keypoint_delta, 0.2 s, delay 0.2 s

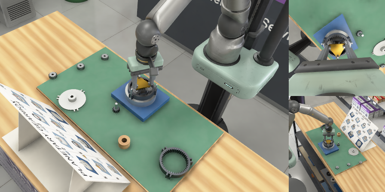R 53 752 697, 0 100 1, -94 1 -35, 54. Camera 866, 6 76 65, 100 -8 0

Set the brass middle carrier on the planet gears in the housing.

R500504500491501495509501504
